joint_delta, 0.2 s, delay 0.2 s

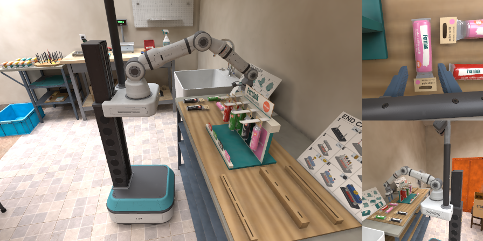R joints -5 64 64 -1 62 -7, 710 55 902, -17 -4 -98, -22 98 0, 51. Torso joints 606. Base. Camera 316 -1125 1491, 0 86 -51, 100 -1 -1

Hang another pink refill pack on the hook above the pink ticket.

R501535530504431511496 B500500500
